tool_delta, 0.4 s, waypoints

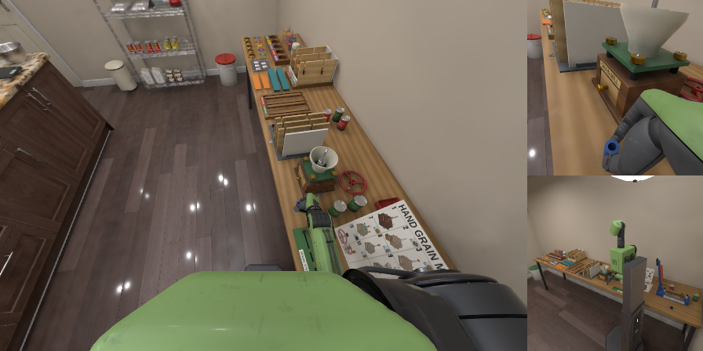R 166 767 325, -36 91 23, 54 0 84, 6, tips 15 32 124, 15 60 126, 6 45 63, -10 43 55. Base. Head 0 58. Camera 803, 0 85 53, 100 0 0

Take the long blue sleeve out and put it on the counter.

R501501498500500500494t500501500i500499500m500500500r500499501 B500500500
